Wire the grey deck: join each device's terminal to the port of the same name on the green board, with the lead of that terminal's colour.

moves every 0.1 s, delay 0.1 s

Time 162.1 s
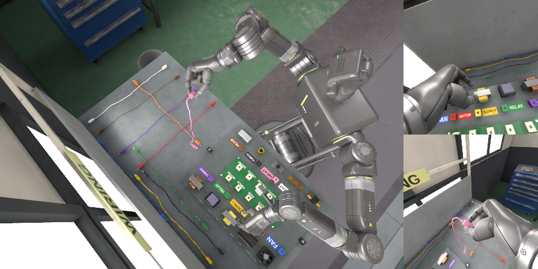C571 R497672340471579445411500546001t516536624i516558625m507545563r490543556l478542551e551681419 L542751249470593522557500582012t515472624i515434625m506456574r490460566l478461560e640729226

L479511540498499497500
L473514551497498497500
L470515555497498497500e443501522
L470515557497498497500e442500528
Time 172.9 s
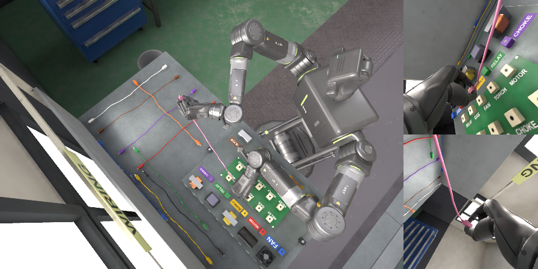C571 R484717358440517578421500439001t516535624i516558625m507545563r490543556l478542551e547686410 L548775273524592469580500560001t515464624i517442625m506455563r490457556l478458551e605712244

R500499503
R500499503 L502500500
R500499503 L502500500
R500498503 L502500500
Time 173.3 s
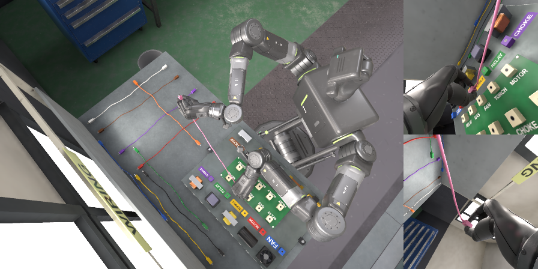C571 R483717358440517578421500439001t516535624i517558625m507545563r490543556l478542551e547686411 L548776273524592469580500560001t515464624i517442625m506455563r490457556l478458551e605712244

R500498503 L502500500
R499499504
L502500500
R500499503
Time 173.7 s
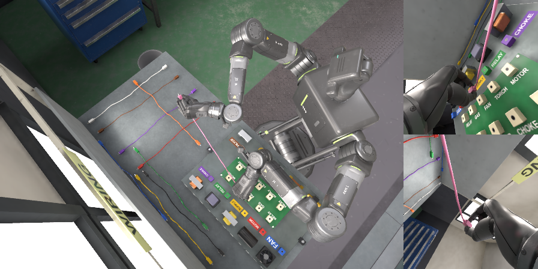C571 R483717359440517578421500439001t516535624i517558625m507545563r490543556l478542551e547686411 L548776273523592469580500560001t515464624i517442625m506455563r490457556l478458551e605712244

R500498503 L502501500
hold
R500498504 L502501500
R500499503 L502500500
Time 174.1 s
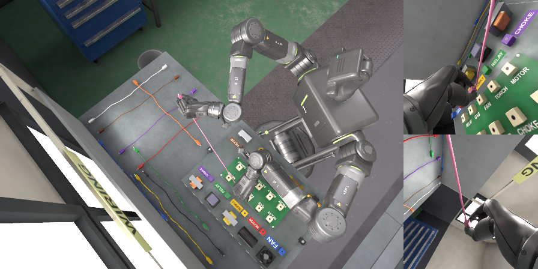C571 R483717359440517578421500439001t516536624i517558625m507545563r490543556l478542551e547686411 L548776272523592469580500560001t515464624i517442625m506455563r490457556l478458551e606713243

R499499503 L502500500
R499499503 L502500500
R501500502 L500499501
hold
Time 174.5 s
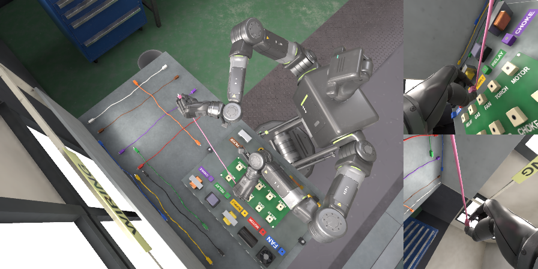C571 R483716359440517578421500439001t516536623i517558625m507545563r490543556l478542551e547686412 L549776272523592469580500560001t515464624i517442625m506455563r490457556l478458551e606713243

hold
hold
Rt502515495
hold
hold
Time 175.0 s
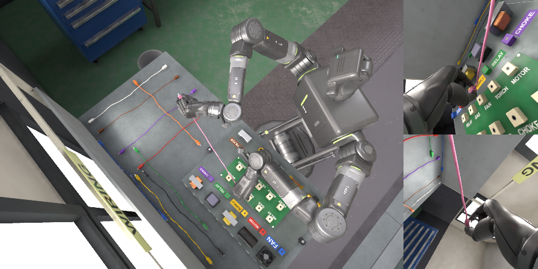C571 R483717359440517578421500439001t515536623i517558625m507545563r490543556l478542551e547686412 L548776272524592469580500560001t515464624i517442625m506455563r490457556l478458551e606713243

hold
hold
hold
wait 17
L501494502
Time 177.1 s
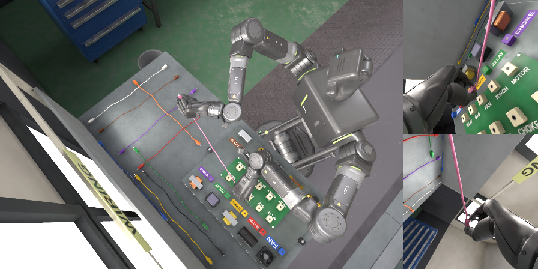C571 R483717359440517578421500439001t516535624i517558625m507545563r490543556l478542551e547686412 L548776272524592469580500560001t515464624i517442625m506455563r490457556l478458551e606713243

R502500501499500499500 L501486502
R509501496496500497500 L501468501
R518503490492499494500 L501452501501502501500
R531506481485497488500 L503443499505506503500e525479491
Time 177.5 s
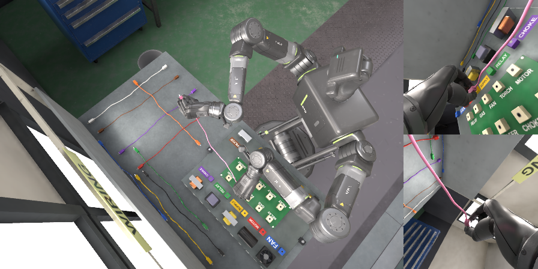C571 R485717358441521578421500439001t516535624i517558625m507545563r490543556l478542551e547686411 L549768272523592468580500560001t515464624i517442625m506455563r490457556l478458551e607710243

R541509474479496483500 L505444498509510506500e537484483
R547511470477496480500 L507454496513514508500e542495480
R547512469477496479500t503515495i502485494 L508466496515517509500
R546511470477497479500e495508493 L507476495517518508500
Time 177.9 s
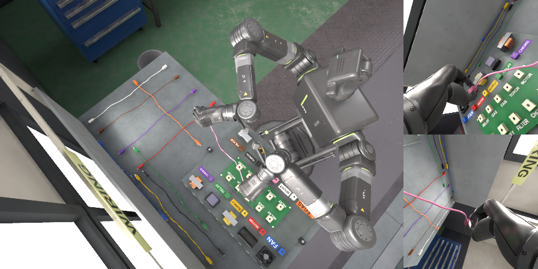C571 R501722346446555564424500435001t516535624i516558625m507545563r490543556l478542551e547687411 L550748271511597479588500547001t515464624i517442625m506455563r490457556l478458551e620703238

R546512471476497478500e494510494 L507483495519519507500
R546512471477496478500e494511494 L507489494521519507500
R545512471477496478500 L507494494521519506500
R542512473479497479500 L507498494520518504500
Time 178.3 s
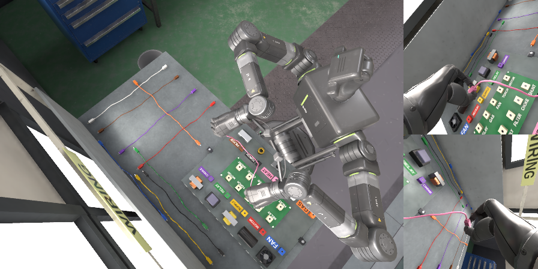C571 R521729332464585538428500431001t517535624i516558625m507545563r490543556l478542551e545690411 L552741269499600506598500522001t515464624i517442625m506455563r490457556l478458551e638710229

R536509477482497481500 L505499495518516502500
R525507485488498487500 L503500497513512501500
R514504492493499492500 L502499499507507501500
R506501498 L502499501503503501500
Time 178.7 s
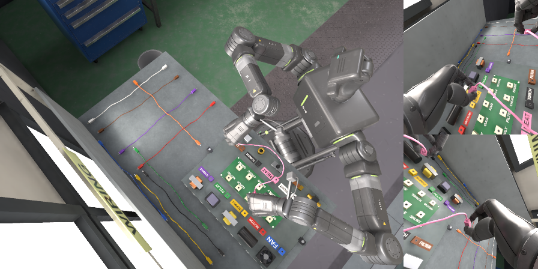C571 R534733322484597517430500428001t517535624i516558625m507545563r490543556l478542551e541696410 L554741268500596527600500501001t515464624i517442625m506455563r490457556l478458551e647718226

hold
Rt501515495 L501500502
hold
hold
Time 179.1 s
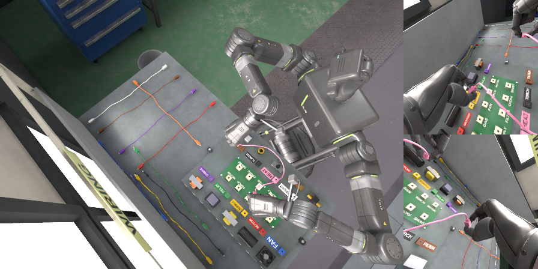C571 R535733321486598515431501428001t517535624i516558625m507545563r490543556l478542551e541697410 L554741268500596529600500500001t515464624i517442625m506455563r490457556l478458551e648719226

hold
B501498503
B502493512
B505486525
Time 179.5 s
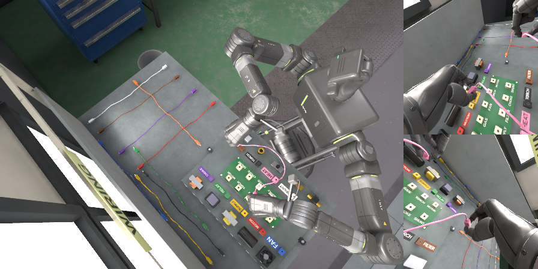C571 R535733321485598515431501428001t517535624i516558625m507545563r490543556l478542551e541697410 L554741267500596529600500500001t515464624i517442625m506455563r490457556l478458551e648719226

B509479539
B512472552
B514467562
B516463570
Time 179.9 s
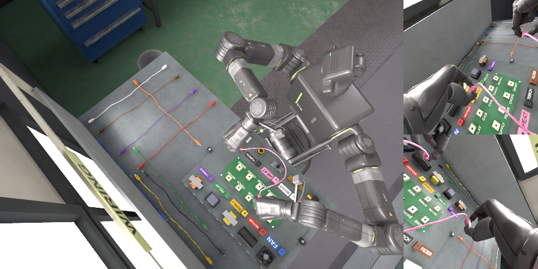C571 R534733315484598513440501420001t517535624i516558625m507545563r490543556l478542551e531697405 L560741264496596529599500513001t515464624i517442625m506455563r490457556l478458551e656719233

Rt500515495 B518459575
B519458579
B519458580
R501500501 B519460577
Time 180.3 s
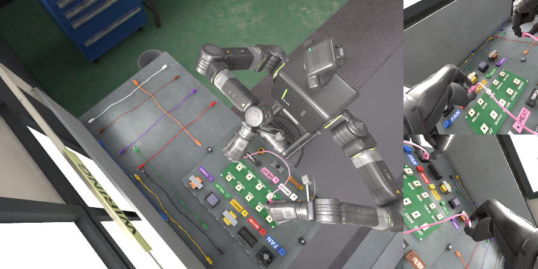C571 R534733304481598509459501409001t516535624i516558625m507545563r490543556l478542551e513696391 L570741260490596527594500534001t515464624i517442625m506455563r490457556l478458551e673719251

B517462571
B516465565
B513470556
B510476545
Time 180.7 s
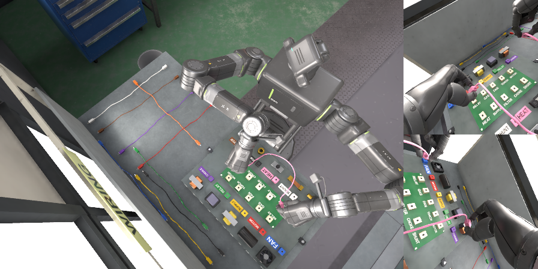C571 R536733294480598505478501402001t516535624i516558625m507545563r490543556l478542551e498696374 L580741259485596525585500552001t515464624i517442625m506455563r490457556l478458551e683719271

B507483532
Lt503483494 B504491518
hold
hold
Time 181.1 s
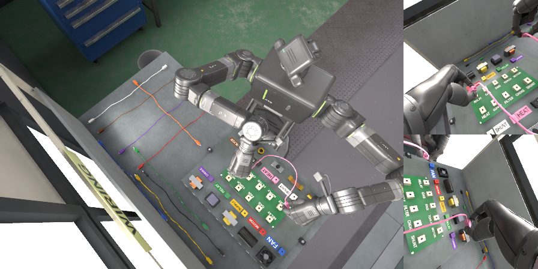C571 R537733290480598504486501401001t516535624i516558625m507545563r490543556l478542551e492696365 L584741258483596523581500559001t515464624i517442625m506455563r490457556l478458551e687719281

hold
hold
hold
hold
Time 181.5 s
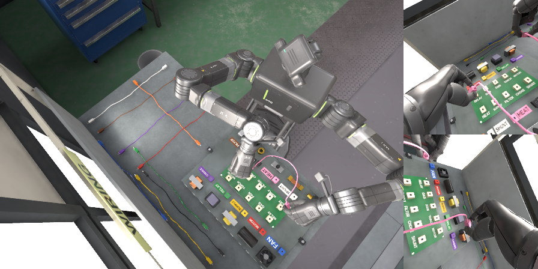C571 R538733290479598504486501401001t516535624i516558625m507545563r490543556l478542551e492696365 L585741258483596523581500559001t515464624i517442625m506455563r490457556l478458551e687719281

hold
R504501502500500498500 L501500502501501501500
R509502502499499495500 L501500501503504502500
R521505502498498488500 L503500500508508505500
R532509502497498481500 L505502499512512507500
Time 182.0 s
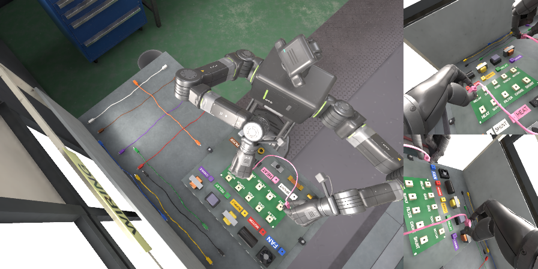C571 R539733290482598503486501401001t516535624i516558625m507545563r490543556l478542551e491697365 L585741258482595525582500557001t515464624i517442625m506455563r490457556l478458551e687720281

R541514503497497476500 L507505498516515508500
R544518503496497474500 L506508498519517508500
R545522503496496474500 L505512499521518507500
R544524502496496474500e494541492 L505515499521517505500
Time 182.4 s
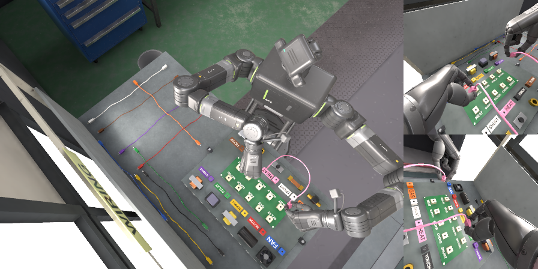C571 R556739290513599498490500400001t516535624i516558625m507545563r490543556l478542551e489707362 L587743258481585549592498539001t515464624i517442625m506455563r490457556l478458551e686724280

R544529503496496475500e496545492 L505520500522517504500
R543534503496496475500e498551493 L505525500522516503500
R541541503496496477500 L504534500521516501500
R537547502497497480500 L503540500519514500500
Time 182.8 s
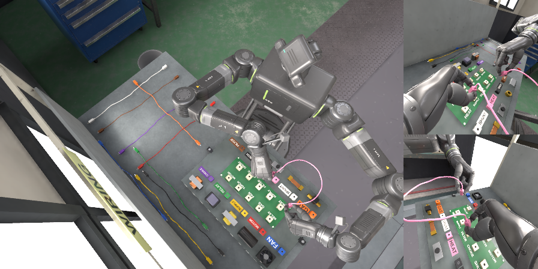C571 R575750290546588494495496400001t516535624i516558625m507545563r490543556l478542551e488723359 L590750258491565576599496515001t515464624i517442625m506455563r490457556l478458551e678730275

R528552502499498486500 L502546501514510499500e467523489
R518553502499498491500 L502548502508506499500e474521493
R509547502 L501542502e481518496
R503538502 L500534503500501500500e484518497
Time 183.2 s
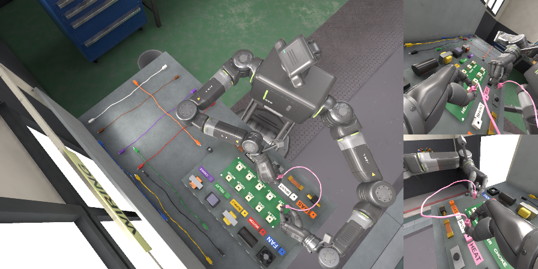C571 R588770290564576494498494400001t516535624i516558625m507545563r490543556l478542551e490746358 L591767258504547588600494499001t515464624i517442625m506455563r490457556l478458551e668739271

R500524502 L500521502e487515498
R499512502 L500511502e489511498
R499504502 Le491507498
hold
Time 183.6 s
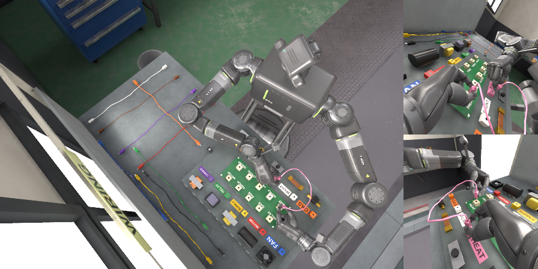C571 R589781290565576494498494400001t516535624i516558625m507545563r490543556l478542551e491755360 L591778258505547588600494498001t515464624i517442625m506455563r490457556l478458551e666744271

hold
hold
hold
hold
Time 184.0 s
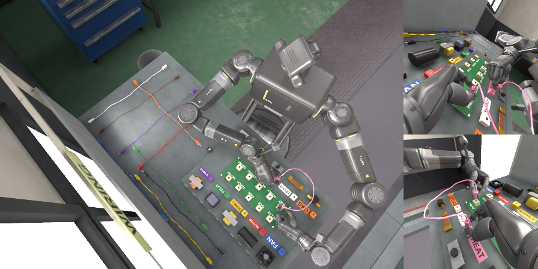C571 R589781290565576494498494400001t516535624i516558625m507545563r490543556l478542551e491755360 L591778258505547588600494498001t515464624i517442625m506455563r490457556l478458551e666744271

R501500501
hold
hold
hold
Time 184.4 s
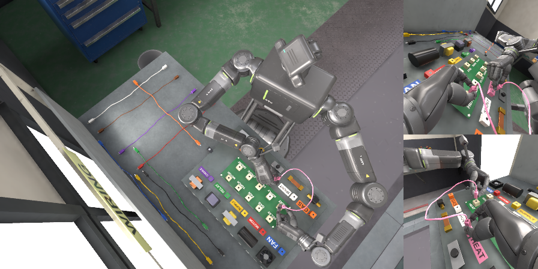C571 R589781290565576494498494400001t516535624i516558625m507545563r490543556l478542551e491755360 L591778258505547588600494498001t515464624i517442625m506455563r490457556l478458551e666744271

R501502501501500498500 L500502502
R501505501502500497500 L500505502
R501506501502501498500 L500506502500499500500
R500506502502503499500 L501506502500497501500
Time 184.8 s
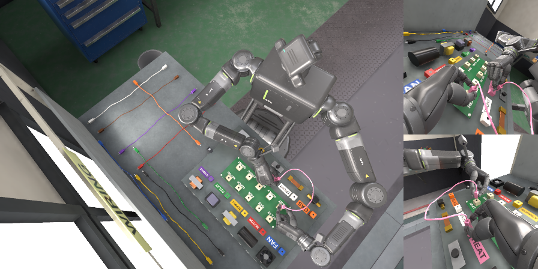C571 R589782290567574495498495400001t516535624i516558625m507545563r490543556l478542551e491756360 L591779258504547588600494498001t515464624i517442625m506455563r490457556l478458551e666745272

R501506503501509499500 L502506502500492501500
R501506504500514500500 L503506502500486500500e517509508
R501506504500517500500 L503506502500482499500
R500505503501518501500 L504506501500481499500
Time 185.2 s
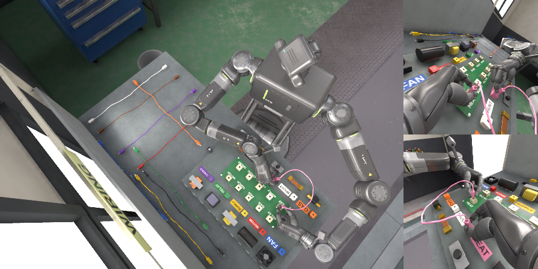C571 R589784290566574486484496401001t516535624i516558625m507545563r490543556l478542551e493761361 L592781258492547588599495512001t516464624i517442625m506455563r490457556l478458551e671746274

R501505503501518500500e514516496 L504505501500482500500
R502505503500515500500 L505504502500486500500
R502505503500503501500 L502504503500497499500
R500505502501491501500 L499504503499509499500
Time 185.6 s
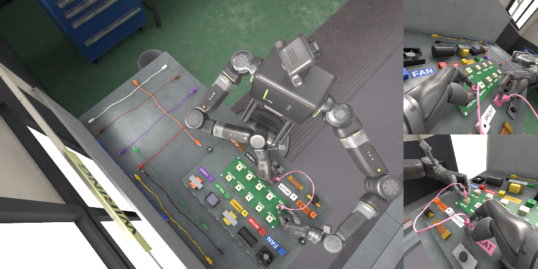C571 R589784290562573472463496407001t517535624i516558625m507545563r490543556l478542551e499768360 L592781258473547584594495533001t516464624i517442625m506455563r490457556l478458551e682746279

R498505500501484501500 L496504503499516499500
R497504499501482500500 L495504502500518499500
R499504499501482500500 L496504501500518499500t500483494i501516494
R500504498500483500500e489477498 L498503501500517500500
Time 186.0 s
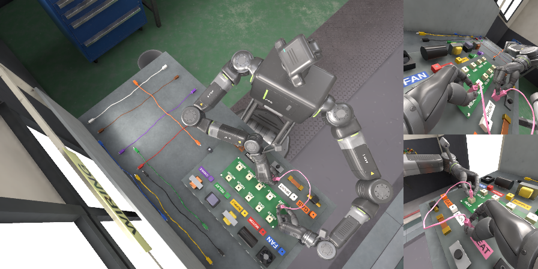C571 R589784290566574487484497401001t517535624i516558625m507545563r490543556l478542551e494763361 L591782258492547588599495512001t518464624i517442625m506455563r490457556l478458551e674748275

R501503499500487500500 L500503502499514500500
R500503500500491500500 L501503502499510499500
R500503501500495500500t498516495 L501503502500506499500t498483494
hold
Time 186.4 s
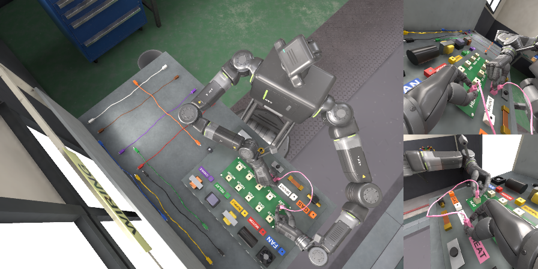C571 R589785290568573498501496400001t518535624i516558625m507545563r490543556l478542551e491756360 L591782258506547588600495496001t518464624i516442625m506455563r490457556l478458551e664749272

hold
hold
R501501501t498508498i501492498 L501501502t498492497i501509497
R500500501t501500500i500499500 L500500502t501500500i500501500
Rt500499500i500501500 Lt500501500i500499500
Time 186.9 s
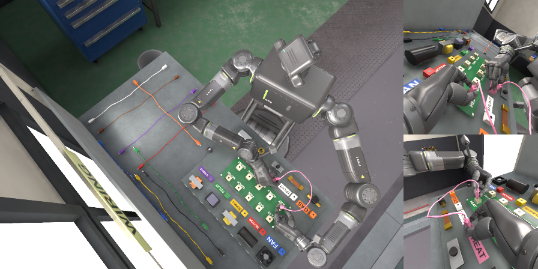C571 R589784290568573498501496400001t517535624i516558625m507545563r490543556l478542551e491755360 L591781258507547588600495495001t517464624i516441625m506455563r490457556l478458551e662749271

Rt500499500i500502500 Lt501501500i500498500
R501500502t500499499 Lt500502500i500498500
R501499502500500501500t500498500i500503500 L500499503498500500500t500502500i500498500
R501498502500500504500 L500497503494500500500t500503500i500497500
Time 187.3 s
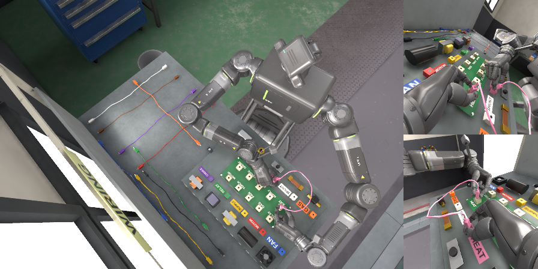C571 R589785290568573498501497400005t518533625i516560625m507545563r490543556l478542551e491755360 L591782258508547588600494494004t518466624i516439625m506455563r490457556l478458551e662749271

R502496502500500507500t500498500m500500501 L500495503489500501500t499503500i499498500m500501503r500502502l500501502e502490499
R503494502500500511500t499498500i500502500m500500502r500500503l500499501 L500493503482501502500t498502500m500500504r500501504l500501503
R503492502501500515500t498499500i499502500m500499507r500499504l501498505 L500491504477501502500m500501508r500503505l501502506
R504492502501500517500t498499500m500499505r500496505l500498504 L500491504474500502500t498501500r500501506l501501503
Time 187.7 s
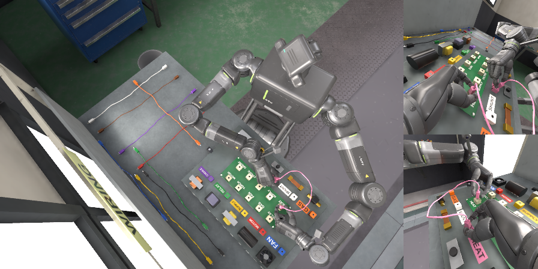C571 R589783290561579498501497400008t517530624i516562625m507545563r490543557l478541551e492751357 L591781258507559580600495494008t517470624i515436626m506456565r490458558l478459552e667745272

R504492502501500517500m500499507r500498506l501498504 L500491504473500502500m500499504r500500504
R504492502501500517500m500500505r500500504l501498503 L500491505474501503500m500500502r500499504l500500502
R503492501500501517500m500500505r500501503l501499503 L500491506474501503500m500500502r500500502
R504492501500501517500r500500502 L500492505474500503500m500501503r500500502
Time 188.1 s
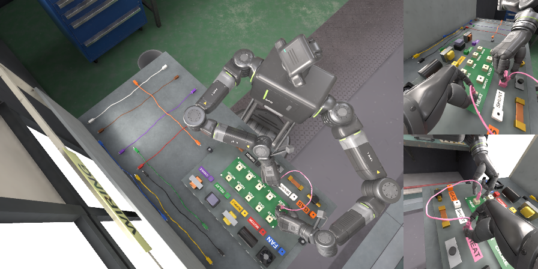C571 R590780290540591500502499400009t516530624i515564625m507543571r490540563l479538556e498739349 L591778258505584553600497495009t515470624i515436626m506456571r490459563l479460556e676739275

R504493502500500516500e520474485 L500493505475500502500m500500502l500500502
R503494502501500512500r500499501l500501501 L500495505480500502500m500500502r500500501
R501496501500500508500 L500497504487500501500
R500498501500500504500r500500501l500501501 L500499502494500500500l501501501
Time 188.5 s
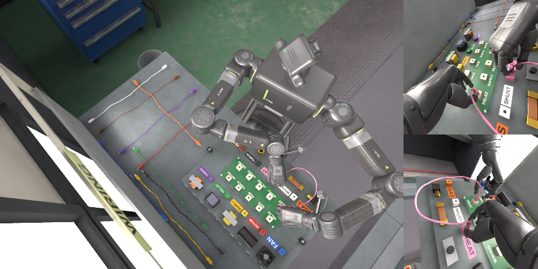C571 R591778290520598501501500400009t516530624i515564625m507544574r490540565l479538558e506729342 L591776258502598522600499495009t515470624i515436626m507457574r490459565l478460559e684736279

L499499501
hold
Li500499500
R501500502
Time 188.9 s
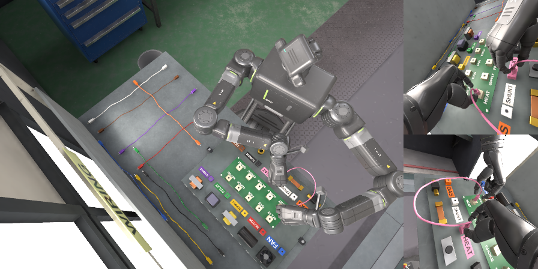C571 R591777290516599501501501400009t516530624i515564625m507544574r490540566l479539559e508727341 L591776258502599517600499495009t515470624i515436626m507457574r490459566l479461559e685736279

hold
L500500502
L501501502
hold
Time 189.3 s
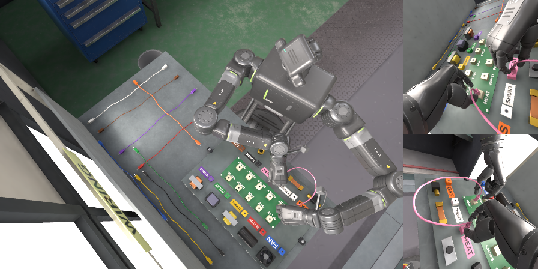C571 R591777290516599501501501400009t516530624i515564625m507544574r490540566l479539559e508727341 L591776258502599517600499495009t515470624i515436626m507456574r490459566l479461559e685736279

hold
hold
hold
hold
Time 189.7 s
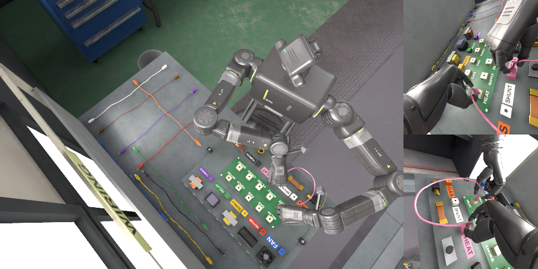C571 R591777290517599501501501400009t516530624i515564625m507544574r490540566l479539559e508727341 L591776258502599517600499495009t515470624i515436626m507456574r490459566l479461559e686736279

hold
hold
R500501501t499501500i500499500 L500499502t500498500i500502500
Rt499505500i500496500 L501499503500500501500t500495500i501506500
L502499504
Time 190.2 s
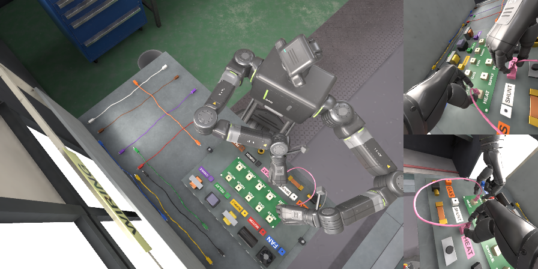C571 R591778290517599501501501400009t515530624i515564625m507544574r490540566l479539559e508727341 L591776258502599517600499495008t515470624i515436626m507456574r490459566l479461559e686736279

R500500501499500499500t500505500i500496500 L502499504t500495500i501506500
Rt500504500i500495500 Lt500496500i501506500
R499500502t500504500 L501499502t500495500i500501500
Rt500501500i500498500 Lt500497499i500505498
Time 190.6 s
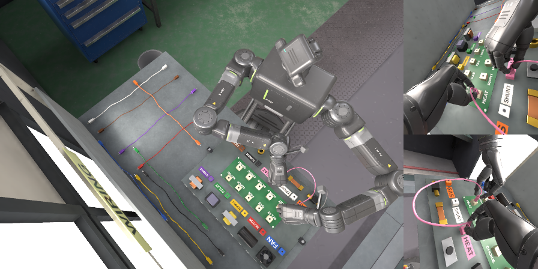C571 R591778290517598500501500400001t515535625i516559626m507544574r490540566l479539559e508728341 L592776259501599517600500495001t515465625i516442626m507456574r490459566l479461559e687735280

Rt501505498i501495498r500500499 Lt500491497i501511496m500500498r500500499l500500499
Rt501507497i501493497m500500498r500500497l500500498 Lm500500497r500500497l500500498
Rt500509497i501492497m500500497 Li501509498m500500497l500500497
Rt500507498i501494498r500500497l501500497 Lt501493498i501506498m500500497r500500497
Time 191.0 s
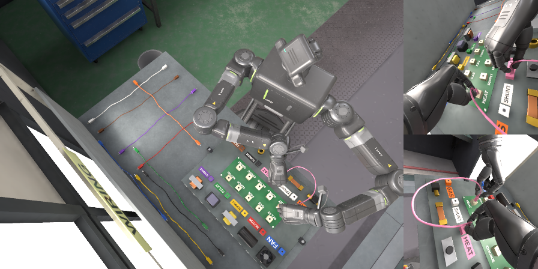C571 R591778290517598500501500400000t516538624i516556625m507544573r490540564l479539558e507728342 L592775259501599517600500495000t515462624i517447625m507456572r490459564l479461558e687735280

Ri501494499m500500497r500500497 Lt501492498i501507498m500500497r500500497l501500498
Rt500507498i501493498m500500497l501501498 Lt501491497i501508497m500500497r500500497l501499498
Rt500508498i501492498m500500497r500500497l500501498 Lt502490497i502509497m500500497r500500497l501499498
Rt501510497i502491497m500500497l500500498 Lt502489496i502511496m500500497r500500497l500500498
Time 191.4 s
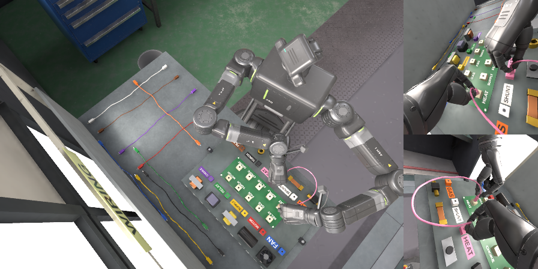C571 R591777290517598500501500400000t515538624i516556625m507544569r490540561l479540555e507728342 L592775259501599517600500495000t515461624i517448625m507456569r490460561l479460555e687735280

R498502502i502490496m500500497r500501497l500500498 L499503501m500500497l500500498
R497503502t501512496i502489496m500500497l500501498 L498504500m500500497r500499498l500500498
R497505502 L499506500500500500500m500500497l500499498
R497508502m500501497r499501498l500501498 L500508500
